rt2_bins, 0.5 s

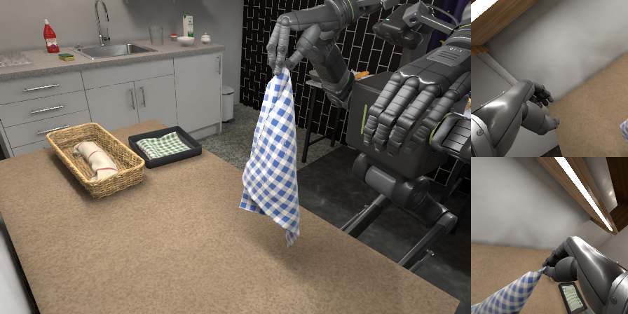R 579 73 463, 38 -7 -92, 86 -35 37, 0, tips 14 40 125, 21 50 125, 4 47 125, -13 47 122, -28 49 110. L 576 322 425, 28 -6 -96, -95 -16 -27, 34, tips 15 -22 125, 21 -71 125, 4 -72 125, -13 -72 122, -28 -74 110. Base. Camera 937 552 603, -42 -76 -50, -88 47 4

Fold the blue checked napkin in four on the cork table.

0 128 128 128 128 128 128 255 128 128 128 128 128 128 128 128 128 128 128 128 128 128 128 128 128 128 128 128 128 163 128 128 128 128 128 128 128 128 128 128 128 128 128 128 128 128 128 128
